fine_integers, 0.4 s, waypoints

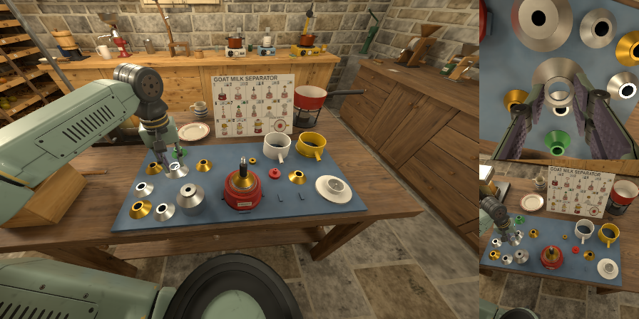R 608 174 159, 1 1 -100, -27 96 0, 33. Base. Head -5 45. Camera 237 -7 529, 70 -6 -71, -9 -100 0
60796,17436,15941,-4235,31055,82,3253,0,0,0,-859,7852

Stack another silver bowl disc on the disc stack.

58538,5037,26256,-4226,31111,5,0,3,1,0,-859,7852
